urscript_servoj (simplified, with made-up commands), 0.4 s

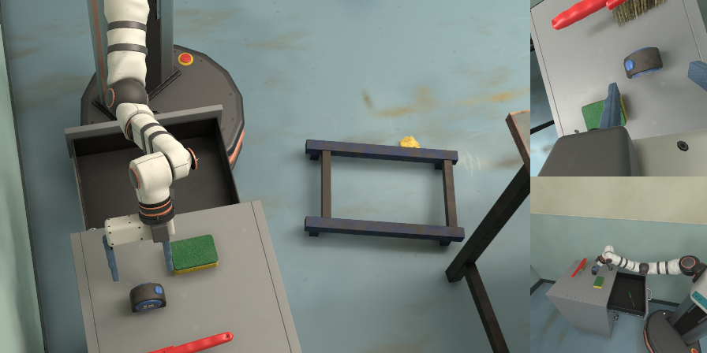R joints 48 42 67 23 -86 19, 538 -543 221, 48 -29 -83, -60 -80 -7, 96. Torso joints 605. Camera 1008 -1023 1834, -25 42 -87, 75 65 10
servoj([0.8356, 0.7325, 1.1756, 0.4005, -1.5007, 0.3355])
rq_move(1)
set_torso([0.605])

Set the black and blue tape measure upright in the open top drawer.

servoj([0.8657, 0.6857, 1.1149, 0.2943, -1.4128, 0.2662])
